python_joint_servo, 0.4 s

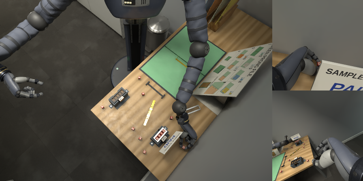R joints 7 53 20 77 107 -87 -5, 469 -443 288, -12 81 -57, 99 14 0, 22, tips 15 21 124, 15 73 125, 6 44 74, -10 41 66, -21 39 60. L joints 37 19 -53 51 -24 -41 151, 728 238 37, 71 -32 -63, -41 -91 0, 3, tips 15 -34 124, 16 -59 125, 7 -45 63, -10 -43 56, -22 -42 51. Torso joints 836. Base. Camera 755 -15 981, -36 1 -93, 3 100 -1
right.servo_j([0.130, 0.919, 0.346, 1.346, 1.862, -1.512, -0.082])
right.gripper.move(0.022)
right.move_thumb(0.015, 0.021, 0.124)
right.move_index(0.015, 0.073, 0.125)
right.move_middle(0.006, 0.044, 0.074)
right.move_ring(-0.010, 0.041, 0.066)
right.move_little(-0.021, 0.039, 0.060)
left.servo_j([0.651, 0.323, -0.922, 0.889, -0.422, -0.711, 2.631])
left.gripper.move(0.003)
left.move_thumb(0.015, -0.034, 0.124)
left.move_index(0.016, -0.059, 0.125)
left.move_middle(0.007, -0.045, 0.063)
left.move_ring(-0.010, -0.043, 0.056)
left.move_little(-0.022, -0.042, 0.051)
torso.move(0.836)
base.move(0.000, 0.000, 0.000)

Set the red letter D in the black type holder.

right.servo_j([0.129, 0.920, 0.347, 1.345, 1.862, -1.512, -0.083])
right.gripper.move(0.021)
left.servo_j([0.522, 0.551, -0.926, 1.348, -0.318, -0.919, 2.571])
left.gripper.move(0.000)
left.move_thumb(0.016, -0.046, 0.120)
left.move_index(0.018, -0.047, 0.121)
left.move_little(-0.021, -0.041, 0.052)
